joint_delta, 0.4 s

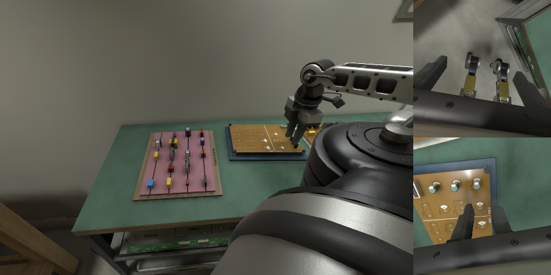R joints 83 123 -94 105 -89 80 -66, 170 -592 902, 0 0 -100, -74 67 0, 28. L joints 105 37 -91 111 -76 93 -106, 388 113 1022, 0 0 -100, 0 -100 0, 110. Torso joints 391. Base. Head -50 40. Camera 95 -66 1275, 49 -59 -64, -77 -64 0

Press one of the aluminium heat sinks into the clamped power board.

R510409499622464510449500 L497501498502497497500500 T502 B500500500
